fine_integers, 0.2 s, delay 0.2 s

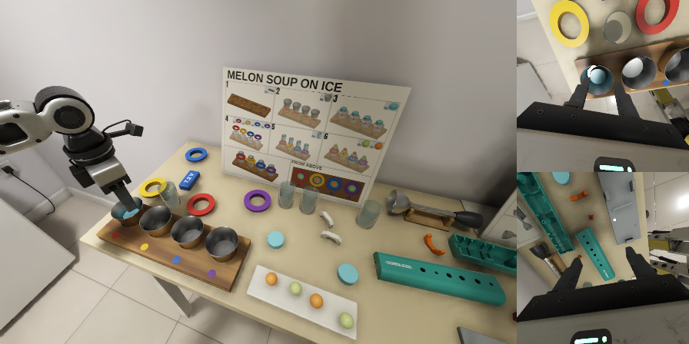R 293 -362 162, 0 0 -100, -96 27 0, 79. L 365 358 92, 0 -1 -100, -56 -83 0, 46. Base. Head 10 42. Camera 122 15 442, 73 13 -67, 17 -98 0
29308,-36212,16229,18969,-25013,27,7931,36547,35810,9211,30008,-9103,84,4570,0,0,0,1757,7332

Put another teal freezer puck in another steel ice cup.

29323,-36211,16219,18968,-25012,24,7931,36732,26871,9553,30683,-6518,88,5270,-2,-1,-4,1763,7331
